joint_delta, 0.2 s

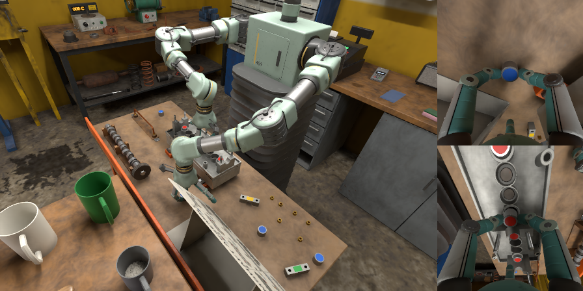R joints 90 13 -109 106 -120 87 -74, 416 -12 140, -3 -2 -100, 79 -61 -1, 88, tips 0 -21 147, 20 11 147, -98 56 127. L joints 74 13 -103 58 -118 80 -94, 589 107 27, 0 0 -100, -47 -88 0, 91, tips 0 24 146, 21 -13 147, -97 -56 127. Torso joints 494. Base. Camera 885 609 780, -50 -57 -65, -77 63 5

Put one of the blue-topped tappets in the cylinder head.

R502494489495504491453485t500506498i495493497m500500500 L500500500501500500501485t500496499i496505498m500500500 B500500500
